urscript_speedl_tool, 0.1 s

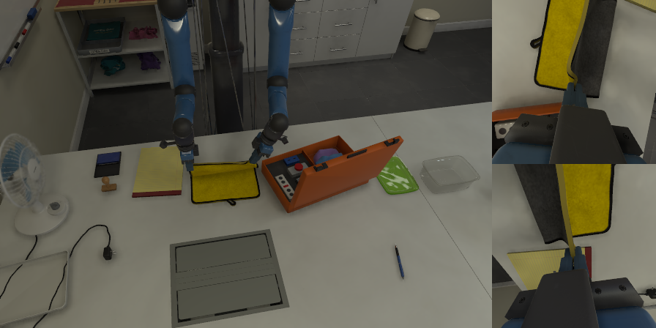R -238 1059 952, 0 100 3, 15 3 -99, 7. L 27 1059 992, -43 90 -3, -15 -4 99, 3. Base. Camera 1182, 0 74 67, 100 0 0

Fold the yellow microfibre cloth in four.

speedl(in_tool([-0.001, 0.073, 0.050, 0.16, -0.02, 0.00]), a=5) # right
rq_move(234) # right
speedl(in_tool([-0.021, -0.079, 0.043, -0.13, -0.06, -0.07]), a=5) # left
rq_move(255) # left
set_base([0.000, 0.000, 0.00])
